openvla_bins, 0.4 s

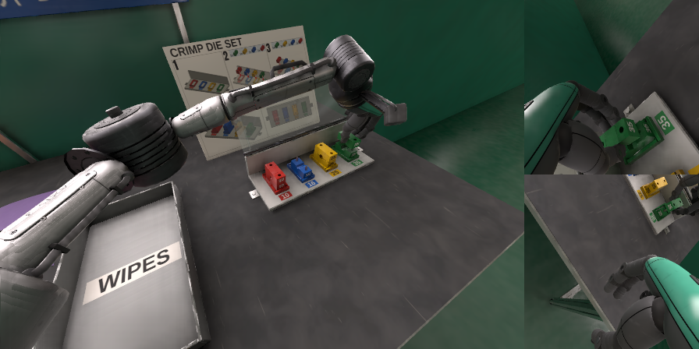R 441 71 205, 31 73 61, -69 -26 67, 47, tips 15 16 124, 24 78 126, 6 78 125, -10 40 66, -22 39 59. L 230 -97 453, -1 51 86, -91 36 -22, 17, tips 14 -30 124, 25 -62 125, 5 -63 125, -10 -43 56, -22 -41 51. Base. Head 12 28. Camera 339, -7 -70 -72

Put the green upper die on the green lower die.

128 128 128 128 128 128 125 128 128 128 128 128 128 128 128 128 128 128 128 128 128 128 128 132 132 128 128 128 7 128 128 128 128 128 128 128 128 128 128 128 128 128 128 128 128 128 128 128 128
